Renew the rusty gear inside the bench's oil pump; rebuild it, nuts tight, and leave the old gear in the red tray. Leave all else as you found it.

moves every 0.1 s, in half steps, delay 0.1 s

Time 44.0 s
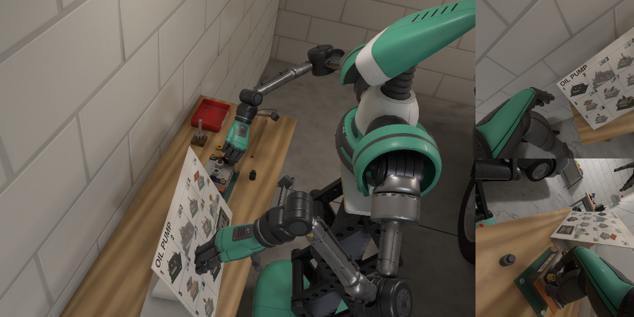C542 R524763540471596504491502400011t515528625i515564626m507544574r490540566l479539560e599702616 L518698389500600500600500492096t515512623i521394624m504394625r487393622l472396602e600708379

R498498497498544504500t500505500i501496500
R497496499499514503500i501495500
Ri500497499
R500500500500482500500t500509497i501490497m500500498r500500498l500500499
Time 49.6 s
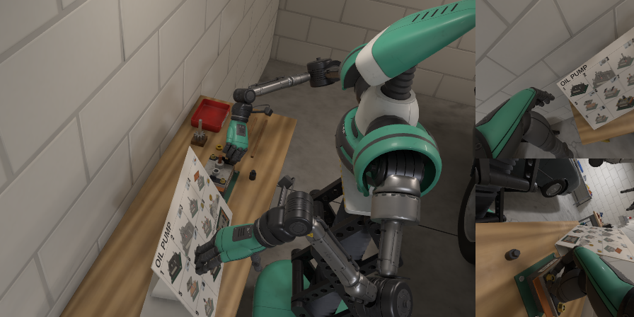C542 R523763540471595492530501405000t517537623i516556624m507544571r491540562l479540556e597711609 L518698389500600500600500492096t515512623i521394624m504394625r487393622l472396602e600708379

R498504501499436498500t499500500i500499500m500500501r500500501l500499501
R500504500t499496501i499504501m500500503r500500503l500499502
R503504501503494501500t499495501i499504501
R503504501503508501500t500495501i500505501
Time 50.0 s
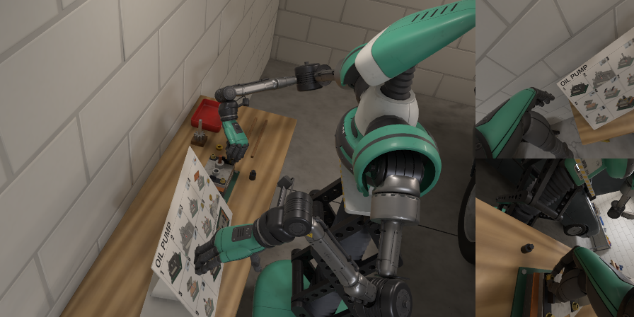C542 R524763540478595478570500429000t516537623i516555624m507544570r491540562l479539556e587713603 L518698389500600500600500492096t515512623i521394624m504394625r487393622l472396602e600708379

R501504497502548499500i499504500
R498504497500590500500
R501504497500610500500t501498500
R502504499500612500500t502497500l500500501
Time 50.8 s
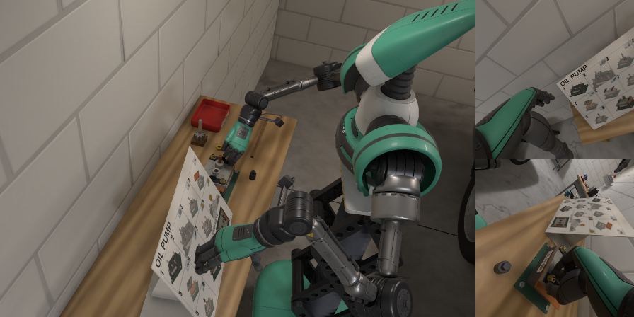C542 R524763539472595509473501404007t516531624i515561625m507544572r490540564l479539558e607716610 L518698389500600500600500492096t515512623i521394624m504394625r487393622l472396602e600708379

Rt500505498i500496499m500501500r500501500l500500499
R499498498501490502500t501506497i501493498m500500497r500500498l500500498
R502500499501452502500t501507498i501492498r500500497l500500497
R501500502500416500500m500500497r500500497e462484501
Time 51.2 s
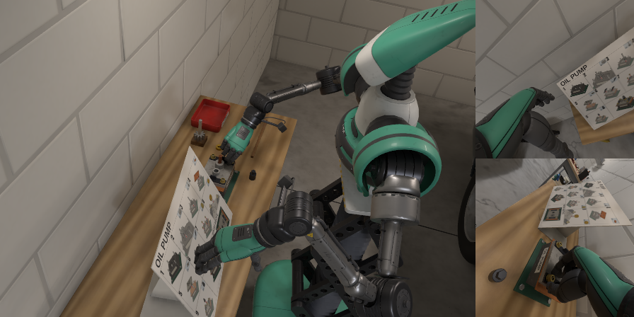C542 R523763540472595511465501407003t515534624i516561624m506544574r490541566l479539559e608717609 L518698389500600500600500492096t515512623i521394624m504394625r487393622l472396602e600708379

R501500504500396500500t501507498i501495499m500500497r500500497l500500498
R501502504499390498500t501507498m500500497r500500497l500501498
R499502503499388498500t500504499i500498500m500500497r500501498
R499502503499398498500t499503499i500498499m500500499
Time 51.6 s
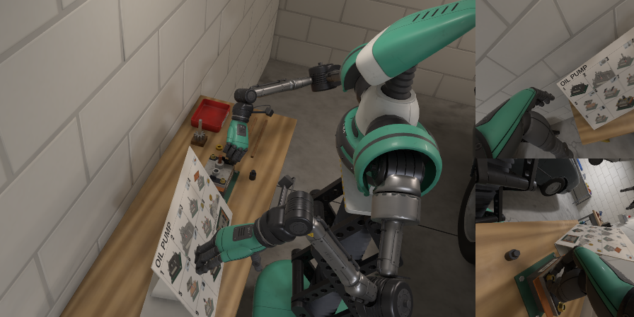C542 R524763540470595492529501404000t517537623i516558624m506544570r490540562l479539556e599715607 L518697389500600500600500492096t515512623i521394624m504394625r487393622l472396602e600708379

R500504500499434498500t499499500i500501500m500500501r500500501l500500501
Rt499495501i499505501m500500504r500499504l500499503
R502504499502494499500t498493502i499506502m500500506r500499505l500499504
R503504501502508499500t499494501i499506501
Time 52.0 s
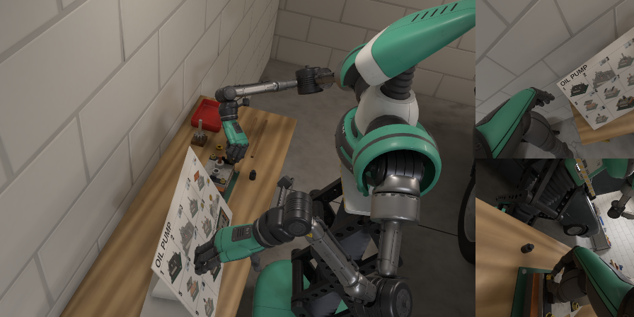C542 R524763540478595478570500429000t516536623i516558624m506543570r490541562l479540557e588715601 L518698389500600500600500492096t515512623i521394624m504394625r487393622l472396602e600708379

R502504499502548499500
R501504497502590499500i500501500
R501504497500610500500
R499502496498612501500
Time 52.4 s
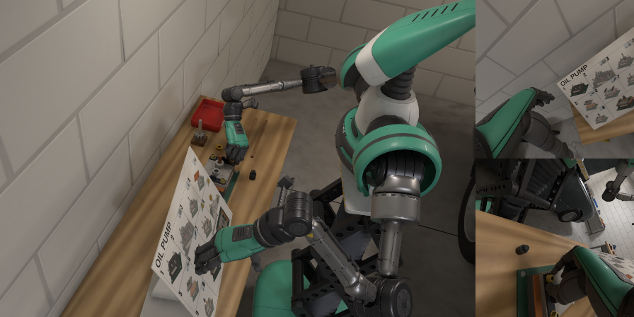C542 R524763540473596487546501411008t514530624i515564625m506544574r490540566l479539559e594715605 L518698389500600500600500492096t515512623i521394624m504394625r487393622l472396602e600708379

R499498496498610501500
R499498496498600501500t500502500i500498500
R498498497498564501500t500504500i500496500
R498498497t500504500i500495500
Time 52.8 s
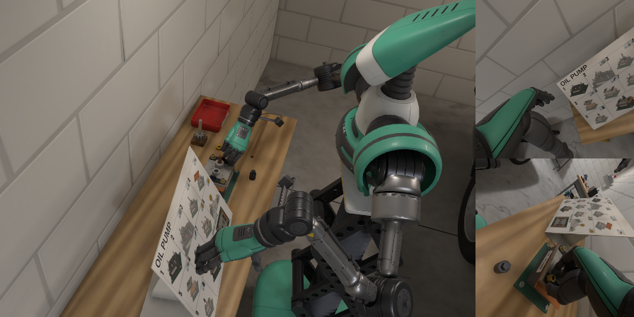C542 R523763540471595509474502404008t515530624i515563625m506544574r490540566l479539559e607715610 L518698389500600500600500492096t515512623i521394624m504394625r487393622l472396602e600708379

Rt500504500i500496500
R500500500499494503500t500502499i500498499
R501500502500458500500t501506498i501495498m500500498r500500499l500500499e487490506
R502502503502420499500m500500497r500500497l500500497
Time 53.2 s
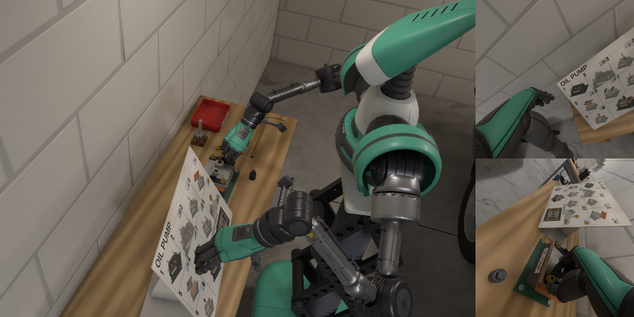C542 R523763539472595512464501407004t515532625i516559625m506544574r490540566l479539559e608716610 L518698389500600500600500492096t515512623i521394624m504394625r487393622l472396602e600708379

R501500504500396500500t501507498i501494498
R501500504498390501500m500500497r500500497
R499502506499388498500t500506499m500500497r500501498l501501499
R501502504499394498500t500505499i501495499m500500498
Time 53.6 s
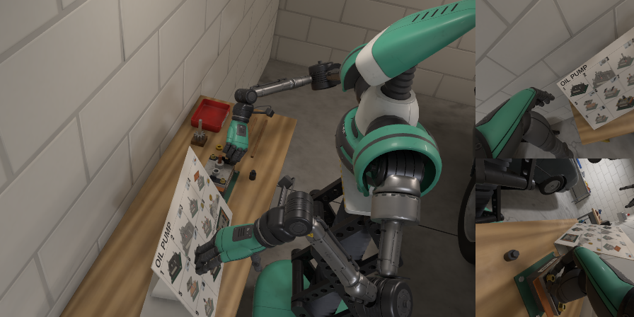C542 R524763540470595493527501404002t516534624i516558625m506544572r490540563l478539557e599714608 L518698389500600500600500492096t515512623i521394624m504394625r487393622l472396602e600708379

R498502501501430497500t499502500i501498500m500500501r500500501l500500501
R500504500501470497500t497499500i500499500l500499501
Rt497498500i500501500m500500502
R502506499500498500500
